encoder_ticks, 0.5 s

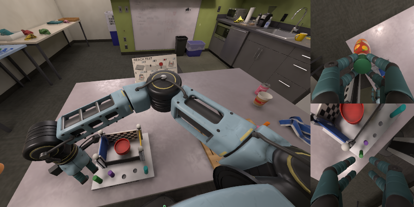R joints 95 -9 -98 85 -85 81 69, 348 141 964, 0 0 -100, -91 -42 0, 29, tips 19 -23 131, 19 23 131, -19 23 131, -19 -23 131. L joints 111 65 -90 72 -88 110 -35, 491 471 1146, 0 0 -100, 74 -67 0, 16, tips 19 16 130, 19 -16 130, -19 -12 129, -19 12 130. Torso joints 723. Base. Camera 129 -31 1426, 64 -31 -71, -43 -90 0
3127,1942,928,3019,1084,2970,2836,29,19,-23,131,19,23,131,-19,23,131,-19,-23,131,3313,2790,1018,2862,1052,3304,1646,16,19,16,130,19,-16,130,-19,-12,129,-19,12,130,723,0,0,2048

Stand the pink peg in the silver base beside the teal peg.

3127,1943,928,3020,1084,2970,2837,29,19,-23,131,19,23,132,-19,23,131,-19,-23,131,3315,2790,1019,2862,1052,3306,1646,0,17,-9,117,26,20,105,-11,15,113,-11,-17,112,723,6,-22,2048
